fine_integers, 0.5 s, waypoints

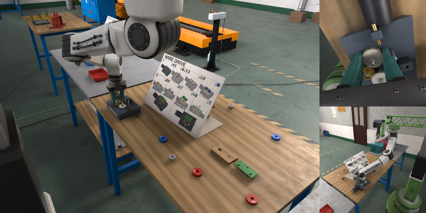R 434 537 55, -1 0 -100, 99 -12 -1, 38. Base. Camera 15 -512 695, 47 71 -52, 84 -55 0
43371,53723,5549,-23481,-20816,62,3813,0,0,0

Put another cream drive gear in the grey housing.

43376,53737,5340,-23484,-20810,70,5313,1,3,0
